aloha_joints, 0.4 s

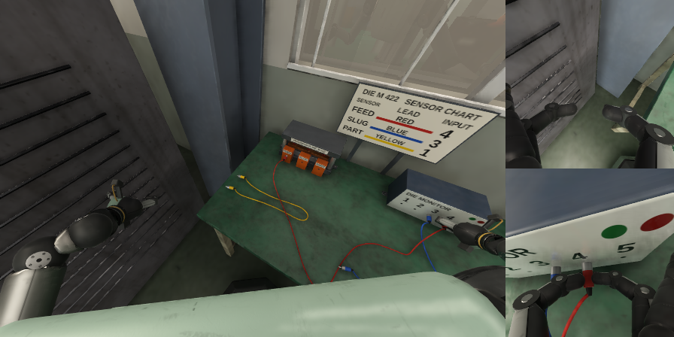R joints -28 40 60 71 -55 -18 147, 307 -802 50, 61 -28 -75, -61 -76 -21, 7, tips 0 -15 129, 23 104 128, 0 10 131, -23 102 130. L joints -23 32 23 135 -53 -52 155, 474 370 168, 75 6 -66, 0 -100 -9, 31, tips 0 25 129, 23 -102 129, 0 -24 131, -23 -103 129. Torso joints 767. Base. Camera 125 -6 719, 63 -6 -77, -9 -100 0
[-0.398, 0.562, 0.407, 2.358, -0.920, -0.916, 2.710, 0.25, 0.000, 0.025, 0.129, 0.023, -0.102, 0.129, 0.000, -0.024, 0.131, -0.023, -0.103, 0.129, -0.490, 0.690, 1.044, 1.246, -0.952, -0.310, 2.569, 0.06, 0.000, -0.015, 0.129, 0.023, 0.104, 0.128, 0.000, 0.010, 0.131, -0.023, 0.102, 0.130, 0.767, 0.000, 0.000, 0.000]

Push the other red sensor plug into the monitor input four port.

[-0.394, 0.563, 0.402, 2.357, -0.921, -0.920, 2.712, 0.25, 0.000, 0.025, 0.129, 0.023, -0.102, 0.129, 0.000, -0.024, 0.131, -0.023, -0.103, 0.129, -0.463, 0.715, 1.023, 1.206, -0.938, -0.307, 2.561, 0.00, 0.000, 0.003, 0.116, 0.023, 0.104, 0.128, 0.000, -0.019, 0.107, -0.023, 0.103, 0.129, 0.767, 0.000, 0.000, 0.000]
